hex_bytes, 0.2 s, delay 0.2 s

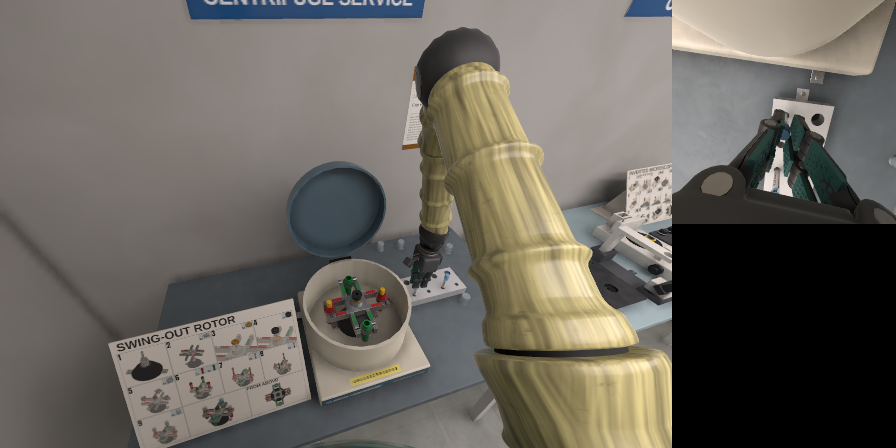R 290 744 622, -1 100 0, -12 0 99, 11. Base. Camera 854, 0 62 79, 100 0 0

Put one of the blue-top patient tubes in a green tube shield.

816801663800800800FFF800800800
